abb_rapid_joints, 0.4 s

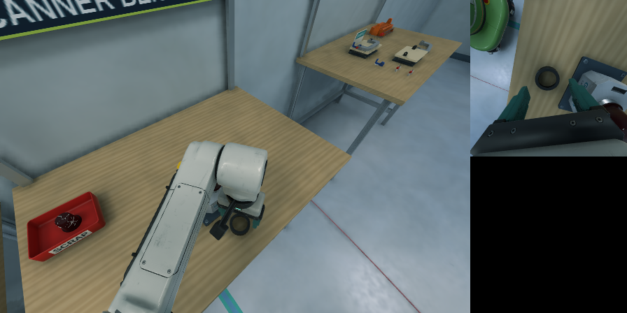R joints -76 63 95 119 -63 -98 4, 670 68 917, 2 0 -100, 72 69 2, 78. Torso joints 478. Base. Head -26 51. Camera 510 161 1394, 57 -28 -78, -45 -90 0
MoveAbsJ [-76.1,63.2,95.2,119.4,-63.1,-98.1,3.7], vmax, fine, tool0;
g_MoveTo 77.9;
Set_torso [477.9];
Set_base [0.0,0.0,0.0];
Set_head [-26.5,50.8];

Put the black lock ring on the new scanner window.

MoveAbsJ [-76.2,62.1,95.6,118.6,-62.9,-98.6,-0.5], vmax, fine, tool0;
